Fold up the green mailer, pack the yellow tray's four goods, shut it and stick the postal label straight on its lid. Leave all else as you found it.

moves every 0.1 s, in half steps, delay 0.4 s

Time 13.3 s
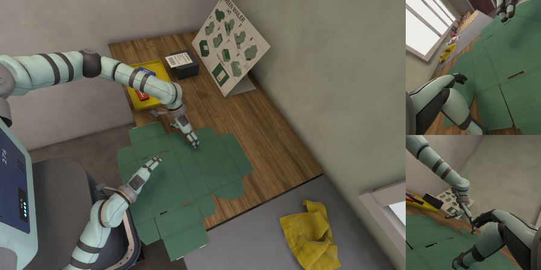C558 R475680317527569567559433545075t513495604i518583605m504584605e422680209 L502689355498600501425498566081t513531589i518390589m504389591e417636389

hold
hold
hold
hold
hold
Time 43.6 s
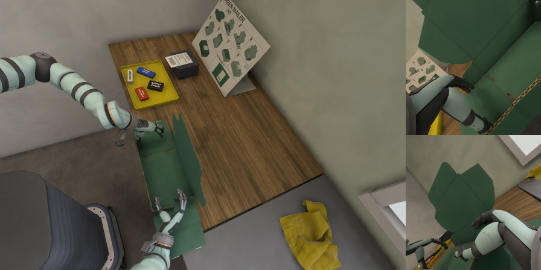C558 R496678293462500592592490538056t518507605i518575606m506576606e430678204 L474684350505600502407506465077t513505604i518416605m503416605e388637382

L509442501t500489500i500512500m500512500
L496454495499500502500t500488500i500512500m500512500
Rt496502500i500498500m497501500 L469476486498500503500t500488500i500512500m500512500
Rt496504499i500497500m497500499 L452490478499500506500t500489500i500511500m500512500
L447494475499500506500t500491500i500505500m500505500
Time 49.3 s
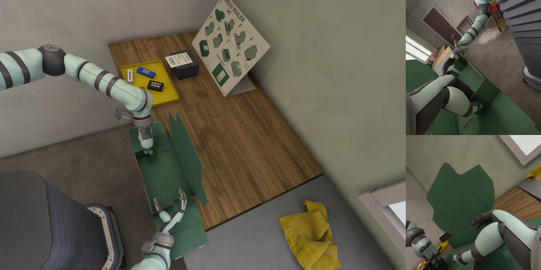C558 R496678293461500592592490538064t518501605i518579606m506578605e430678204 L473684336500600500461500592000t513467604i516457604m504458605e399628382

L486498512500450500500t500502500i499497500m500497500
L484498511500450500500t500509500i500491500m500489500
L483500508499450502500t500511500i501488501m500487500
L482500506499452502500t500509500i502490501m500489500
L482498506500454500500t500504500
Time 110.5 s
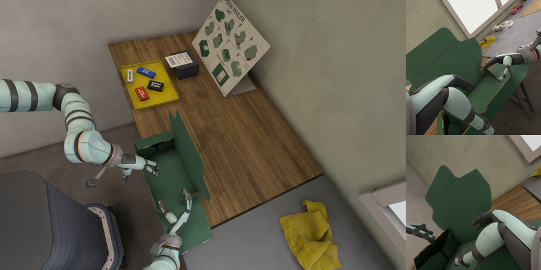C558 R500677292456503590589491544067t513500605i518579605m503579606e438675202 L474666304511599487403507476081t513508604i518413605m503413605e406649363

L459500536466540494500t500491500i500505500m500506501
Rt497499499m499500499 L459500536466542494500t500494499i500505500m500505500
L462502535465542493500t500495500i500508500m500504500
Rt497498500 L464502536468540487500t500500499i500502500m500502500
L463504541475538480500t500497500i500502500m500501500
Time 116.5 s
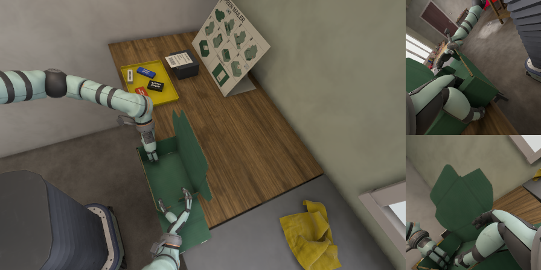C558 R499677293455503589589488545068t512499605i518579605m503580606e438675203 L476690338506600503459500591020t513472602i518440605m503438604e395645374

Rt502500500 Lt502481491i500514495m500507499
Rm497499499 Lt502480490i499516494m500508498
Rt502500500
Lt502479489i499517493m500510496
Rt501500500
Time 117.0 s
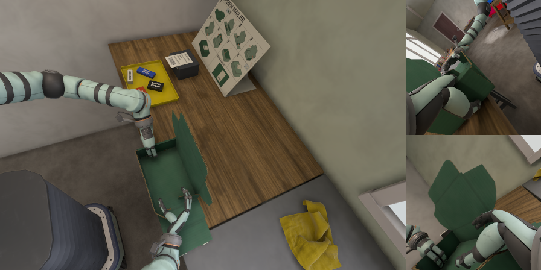C558 R499677293455502590589488544067t510500604i518579605m504580605e437675204 L476690338511599494459510591004t514463601i518448604m503446603e392647374

hold
R500498500t500504500i500497500m498496500
R504476505t500510500i500492500m499491501 L500500500
R505456510498498499500t500513500i500488500m500487501 L500502500
R499458518490488485500t500507500i500493500m501493500 L498504499
R493472524484480469500t501513499i500492500m500496499 L497504498
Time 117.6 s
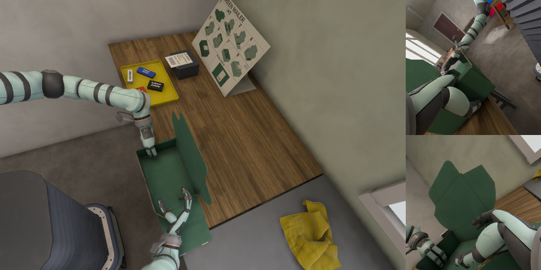C558 R499677293456502590589487544067t513500604i518579605m504579605e437675204 L476689338511599494459510591003t514464601i518448604m503447604e392647374

R491480527481476462500t500501500i500498500m500498500 L496506500
R490480529479474461500t500503500i500497500m500498500 L497506501
R490480529477474460500t501514497i500489498m500492499
R490482529477474460500t500503500i500497500m500499500 Lt501479489m501510495
R487480529479474461500t500496500i500502500
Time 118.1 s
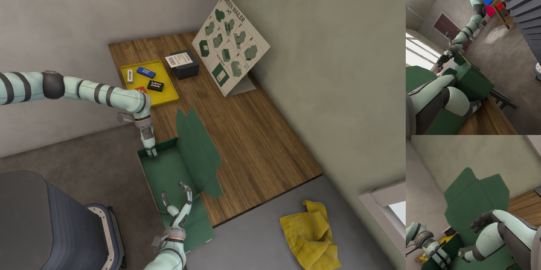C558 R499670298448517584581479555039t513515604i518567605m503567605e448671203 L476691338511599493459510591003t514464602i518448604m503448604e392648373

R487480529479476461500
R488482530477476460500
R487484532477474460500
R490488536479474461500
R492490537479474461500
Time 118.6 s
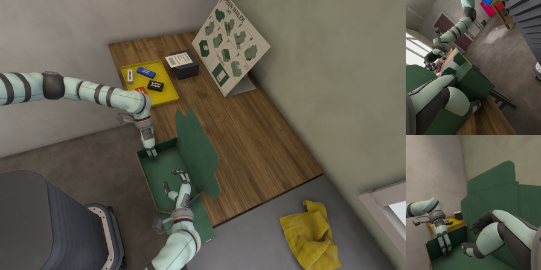C558 R496667306443554562554467578034t513517604i518563605m503564605e462661207 L476692339511599493459511591003t514464602i518448604m503448603e392648373

R492494540479474461500
R493496542479476461500
R495498544478476459500
R495498544478474459500 Lt501480490i499517494m501511495
R494498545479474461500
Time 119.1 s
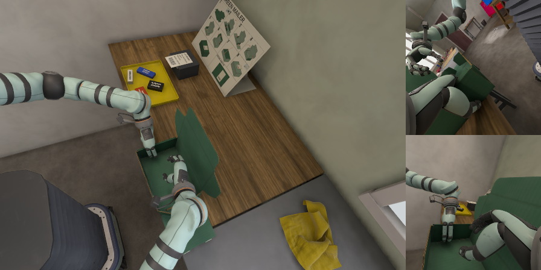C558 R494665314455581538524470592038t513514604i518565605m503565605e471652215 L476692339511599493459510591003t514464602i518448604m503448603e392648373

R494500545479476461500
R495502544479476461500
R493502542479476461500
R490510543484480469500
R487516541488486477500
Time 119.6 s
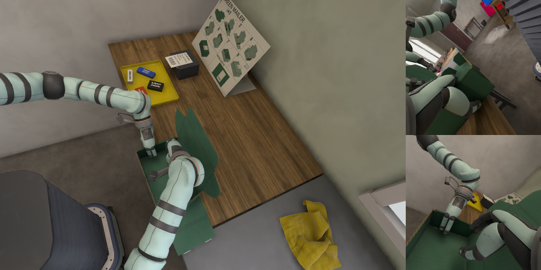C558 R494667327487599508488490599039t513514604i518565605m503565605e476637236 L476692339511599493459510591003t513464602i516449604m504448603e392648373

R490510524494492487500
R496500507499498495500
hold
hold
hold
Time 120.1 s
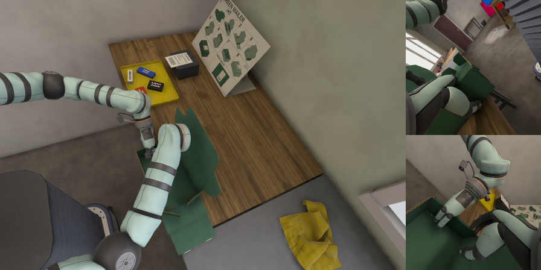C558 R493670337514599493471511595039t513514604i518565605m503565605e473630250 L476692339511599493459511591003t513465602i516449605m504449603e392648373

Lt500479489m500511494
R499496495
hold
hold
hold
R497508498502496501500
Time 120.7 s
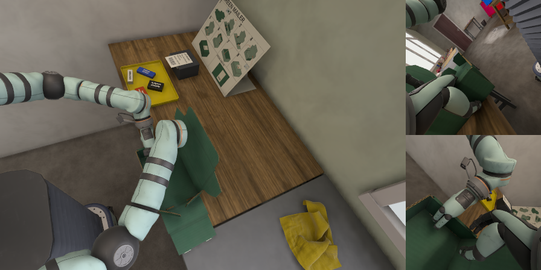C558 R493670339516598493470512595039t513514604i518565605m503565605e472629251 L476692339511599493459511591003t513465602i516449604m503449603e392648373

R494518499504492500500 L499498497500500500500
R495518497
R498514496
R499514497500498500500
R500516496t500500501 Lt500480490i501515493m501512493
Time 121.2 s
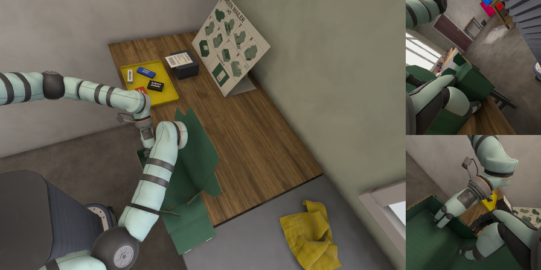C558 R492672338516598494468511594039t513514604i518565605m503565605e472630251 L476692339511599493459511591003t513465602i516449604m503449603e392648373

R501516494i501502501
hold
Ri501503502
hold
Ri502504502 Lt500484493i499511496m502509495
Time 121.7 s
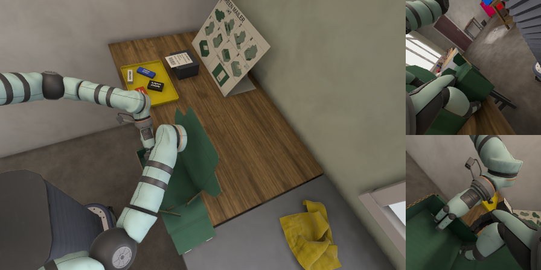C558 R492674339516599497466508594038t513513605i517563604m503565605e471632251 L475692339511599493459511591003t513465602i518449604m502449603e392648373

Ri502505502 Lt500495498i500504499m501503499
L500496500t500501500i500499500m499500500
Ri502506501 Lt500501500m499499500
Lt500502500i500499500m499499500
Ri502507501 Lt500502500i500498500m500498500
Lt500508500i500494500m500494500
R501518494 Lt500512501i500492500m500491500
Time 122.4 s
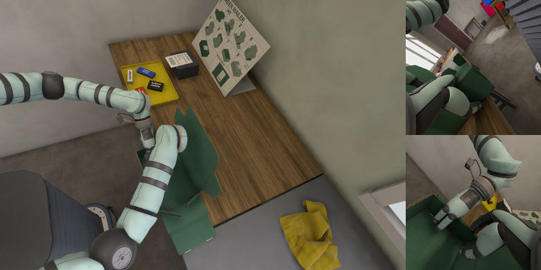C558 R492674339516599497466508594037t513514605i517562605m503565605e471632251 L475692339510599493459510591006t513466603i518447605m502448604e392648373

Ri503507501 Li500491500m501491501
R501522494i503508501 L500494500t500507501i500493500m502495501
R501526494 L500492500m502499501
R503530495 Lt500502501i500499501
R503534495i502507501 Li500503500
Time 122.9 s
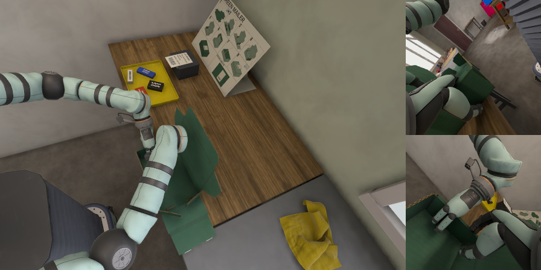C558 R492674339516599498466508594038t513514605i517563605m503565605e471632251 L475692339511599493459511591024t513476603i518439605m502440604e392648373

R501536494 Li500505500m500502500
Li500505500
R504536493i503509502 Li500505500
R504536493 L502498501
Ri503510502 Li500504500m500501500
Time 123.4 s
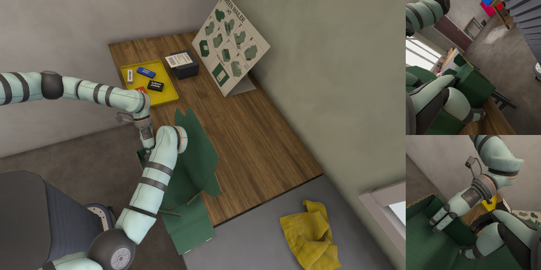C558 R492674339515599499466506594038t513514605i518563605m503565605e471632251 L475691338511599493459510591033t513481604i518435605m504436605e392648373

Ri503511502 Lm500502500
Lm500502500
Ri503512502
Li500502499m500501500
L503500502
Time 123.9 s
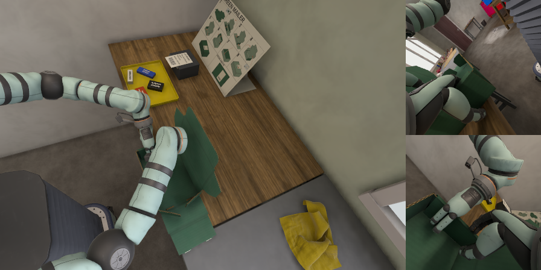C558 R491674339515599499466506594037t513514605i517563604m503565605e471632251 L475691338511599493459510591030t513481605i518440606m503438605e392648373

Ri503511502
Ri499497500
Ri498491499m500505506
Rm501505508
Ri499495499m501506508 Lm500502500
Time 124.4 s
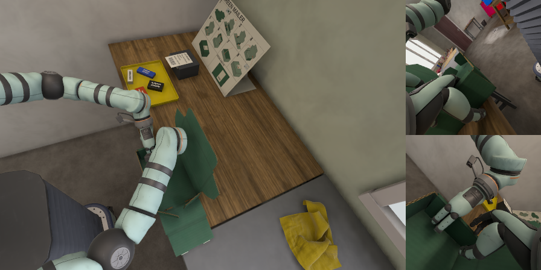C558 R491676340516599499466507594041t513514605i520575607m503561600e470633251 L476691339511599493459511591029t513481605i518440605m504439605e393648373

Rm501507508
Rm501509508
Rm501511508 L502498501t500495500i500501500m500501499
L505496499502500501500i499500500
Rm501514508 L507494497503498502500t500495500
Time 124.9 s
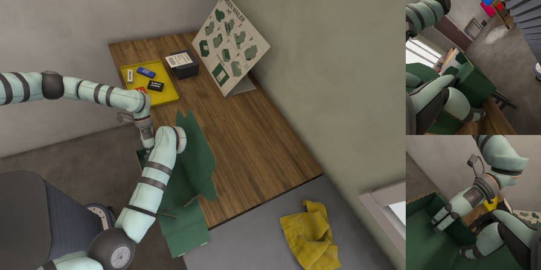C558 R491675340516599498466507594036t513514605i518566605m503559601e470633251 L475691339511599493459511591029t513481605i518439605m504439606e393648373

Rm501515507 L505494496t500496500
Rm501516507 L504494498t500496500m500500501
Rm501517507 Lt500496500i501500500m500499500
R505522491m501517506 Lt500496500
R503508495m501518506 L501500498t500496500
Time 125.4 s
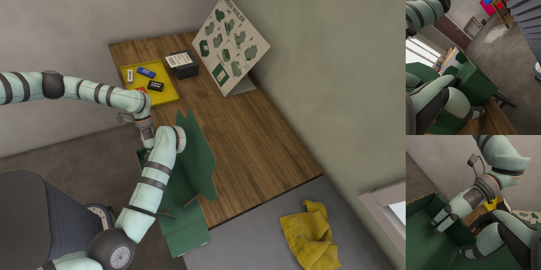C558 R491675340517599498466507594036t513514605i518565605m504559603e470633251 L476690338510599495458509590023t513476605i517439605m504440605e393647373

R502498497495498501500m501518505 Lt500496500
R503490495496494502500m500517504 Lt500496500
R503480490498492503500m499496498 Lt500497499i500503500m500501500
R501486487m499489496 Lt500494497i499506499m500503499
R499494486m499489496 Lt501491496i499508498m500504499
